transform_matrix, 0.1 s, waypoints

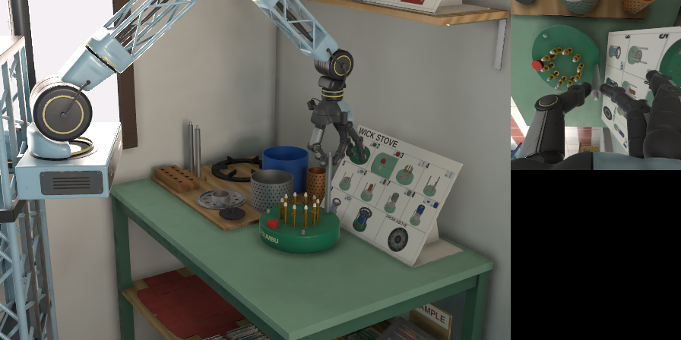R 752 252 1020, 0 1 -100, 89 45 0, 13, tips 0 -19 176, 30 95 176, 0 17 178, -30 95 176. Base. Camera 387 -1726 1717, 7 94 -34, 100 -8 1
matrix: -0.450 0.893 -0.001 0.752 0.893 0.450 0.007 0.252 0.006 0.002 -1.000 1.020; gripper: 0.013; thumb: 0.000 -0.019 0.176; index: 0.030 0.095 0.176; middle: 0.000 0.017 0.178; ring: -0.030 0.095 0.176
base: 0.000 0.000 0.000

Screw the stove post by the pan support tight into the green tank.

matrix: 0.130 0.991 0.002 0.751 0.991 -0.130 0.006 0.253 0.006 0.001 -1.000 1.021; gripper: 0.001; thumb: 0.000 -0.011 0.172; index: 0.030 0.096 0.176; middle: 0.000 0.004 0.172
base: 0.000 0.000 0.001
